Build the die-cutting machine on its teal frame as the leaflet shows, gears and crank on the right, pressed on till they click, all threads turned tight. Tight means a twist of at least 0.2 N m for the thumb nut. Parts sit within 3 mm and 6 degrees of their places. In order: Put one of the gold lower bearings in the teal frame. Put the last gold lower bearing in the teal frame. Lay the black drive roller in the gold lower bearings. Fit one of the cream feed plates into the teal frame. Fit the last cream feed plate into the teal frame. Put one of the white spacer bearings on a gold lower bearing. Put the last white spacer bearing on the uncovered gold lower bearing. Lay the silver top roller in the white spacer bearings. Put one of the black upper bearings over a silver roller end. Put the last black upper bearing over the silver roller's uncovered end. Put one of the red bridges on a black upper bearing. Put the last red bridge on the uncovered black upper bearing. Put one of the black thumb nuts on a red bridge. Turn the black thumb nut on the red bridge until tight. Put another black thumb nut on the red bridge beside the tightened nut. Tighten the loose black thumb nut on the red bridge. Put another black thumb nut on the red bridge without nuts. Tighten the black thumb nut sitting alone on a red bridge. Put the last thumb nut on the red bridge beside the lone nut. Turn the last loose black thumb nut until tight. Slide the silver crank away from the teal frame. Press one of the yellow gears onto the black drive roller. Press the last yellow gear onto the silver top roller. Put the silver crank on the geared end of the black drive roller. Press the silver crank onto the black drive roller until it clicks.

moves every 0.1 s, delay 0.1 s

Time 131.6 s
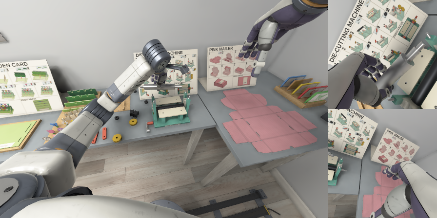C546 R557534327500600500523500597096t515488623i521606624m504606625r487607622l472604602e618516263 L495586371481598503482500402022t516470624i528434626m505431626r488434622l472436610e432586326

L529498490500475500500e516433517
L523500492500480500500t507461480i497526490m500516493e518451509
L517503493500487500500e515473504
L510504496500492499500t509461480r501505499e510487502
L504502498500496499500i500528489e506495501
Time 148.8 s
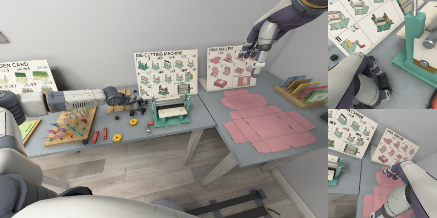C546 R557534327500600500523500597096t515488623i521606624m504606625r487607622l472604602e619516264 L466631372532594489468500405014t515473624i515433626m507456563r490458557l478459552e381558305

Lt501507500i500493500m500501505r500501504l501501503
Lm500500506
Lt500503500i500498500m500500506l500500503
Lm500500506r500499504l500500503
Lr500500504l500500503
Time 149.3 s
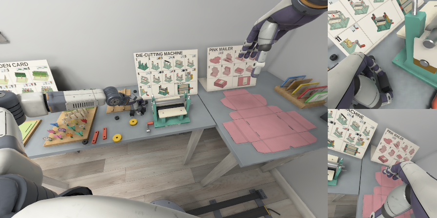C546 R557534327500600500523500597096t515488623i521606624m504606625r487607622l472604602e619516264 L466631372532594489468500405024t515480624i515427626m507456570r490459561l478460555e381558305

Lr500499503
L500499500m500500501r500500502
L499497500l500500501
L497490501r500501501
L496482502r500501501
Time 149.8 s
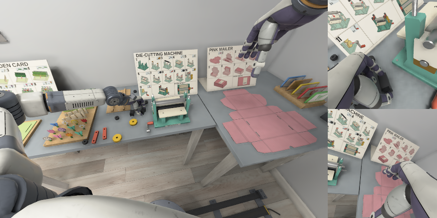C546 R557534327500600500523500597096t515488623i521606624m504606625r487607622l472604602e619516264 L465631372532594489468500405024t515480624i515427626m507457574r490459565l478460558e381558305

L496472502l501501501
L496467501
L497470501
L499478500
L500489500
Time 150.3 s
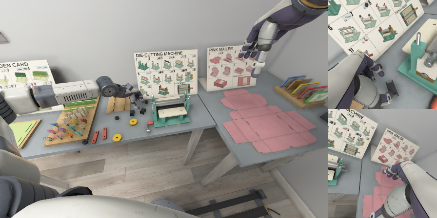C546 R557534327500600500523500597096t515488623i521606624m504606625r487607622l472604602e619516264 L464617373532594489468500405024t515480624i515427626m507457574r490460566l479461559e379555302

hold
hold
L498501500501506501500t500501500i500498500
L495501500503513502500
L491502500506522504500
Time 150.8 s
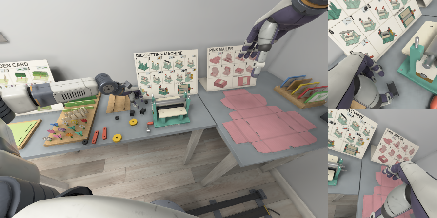C546 R557534327500600500523500597096t515488623i521606624m504606625r487607622l472604602e619516264 L463615372531594488463500407025t515481624i515426626m507457574r490460566l479461559e378554302

L489503499507528505500t500501500
L488503499508531506500
L488503499508533506500e503503504
L489503499508534506500e505503506
L488503498508534506500e505503506
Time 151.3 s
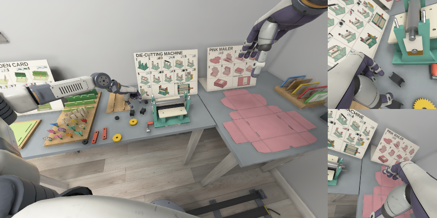C546 R557534327500600500523500597096t515488623i521606624m504606625r487607622l472604602e619516264 L457617372516598488423505436026t515482624i515425626m507457574r490460566l479461559e378555302

L488503498509533506500
L488503498508532506500
L490503499507527505500
L492503499505521504500
L495502499503514503500
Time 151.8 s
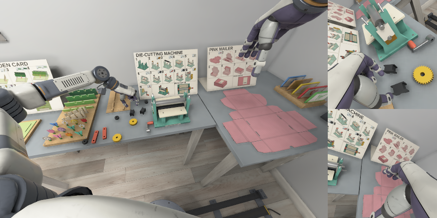C546 R557534327500600500523500597096t515488623i521606624m504606625r487607622l472604602e619516264 L451618372503600497401502484026t515482624i515425626m507457574r490460566l479461559e381557305

L497500499502509502500
L498500500501504501500
hold
hold
hold
L501508496t500495500i500507500
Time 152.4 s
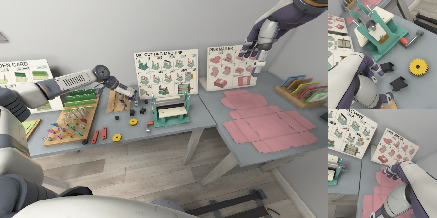C546 R557534327500600500523500597096t515488623i521606624m504606625r487607622l472604602e619516264 L450618372500600500400500496026t515482624i515425626m507457574r490460566l479461559e382558306

L501515492500501500500
L500520491t500495500i500507500
L500520493t500496500i500507500
L501517496t500496500i500507500e501502501
L501512498t500496500i501507500
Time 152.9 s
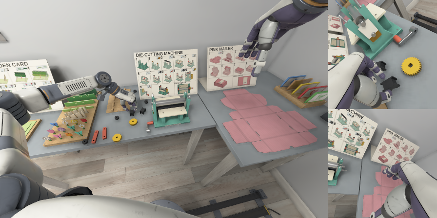C546 R557534327500600500523500597096t515488623i521606624m504606625r487607622l472604602e619516264 L450626368500600500400500496015t515475624i515435626m507457574r490460566l479461559e382560305

L500506500t500496500i501507500
Lt500496500i501507500
Lt500497499i500505498
Lt501491498i502511496m500500499r500499498l500500499
Lt502484495i503516493m500500497r500500497l500500497
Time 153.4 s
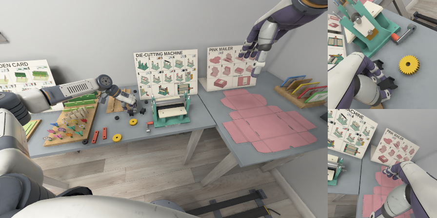C546 R557534327500600500523500597096t515488623i521606624m504606625r487607622l472604602e619516264 L450629368500600500400500496010t515473625i516441626m507457574r490460566l479461559e382560306

Lt502481495i503516494r500500497l501500497
Li503517494m500500497r500500497
L500498500t502481495m500500497r500500497l501499498
L500488500m500500497r500500497l500500498
L502475500i502518493m500500497r500500497l500500498
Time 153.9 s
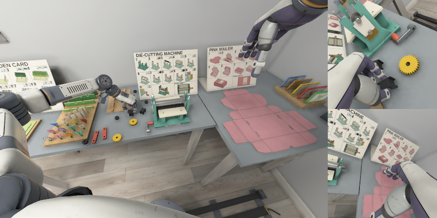C546 R557534327500600500523500597096t515488623i521606624m504606625r487607622l472604602e619516264 L450628368500600500400500496008t515471624i517441626m507456569r490460561l479460555e382560306

L509459501t502483495m500500497r500500497l500500498
L518449500500499499500
L526444501501498498500m500500497r499499498l500499498e504483506
L531444501500498498500e509482510
L536444501500498498500e512481512
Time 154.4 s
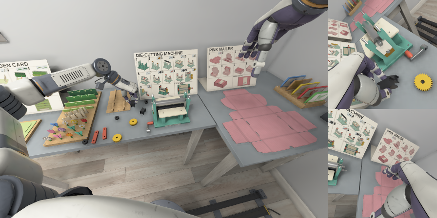C546 R557534327500600500523500597096t515488623i521606624m504606625r487607622l472604602e619516264 L458606368502600501400502495008t515471624i517441626m507456564r490459557l479459552e382555306

L539449501500498497500m500499499r500499499l500499499e516481515
L547461501500498497500
L556473502500497496500
L563487502501496495500t503483495r500498499
L565495502501496495500e533494523
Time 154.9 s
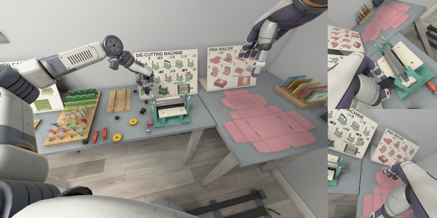C546 R557534327500600500523500597096t515488623i521606624m504606625r487607622l472604602e619516264 L482585369507600501401507490008t515471624i517441626m507455563r490458556l478458551e392547315

L565500501501497495500
L565501501501496495500
L564502501501496495500e540498520
L560501502501496495500e540495517
L549501502501497496500
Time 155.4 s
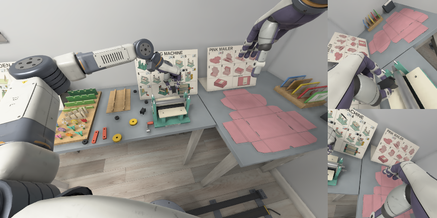C546 R557534327500600500523500597096t515488623i521606624m504606625r487607622l472604602e619516264 L515585369515599502402515484008t516471624i517441626m507455563r490457556l478458551e410545326

L537503501501498497500
L523505501
L513506501500499499500
L506504500500499499500
hold
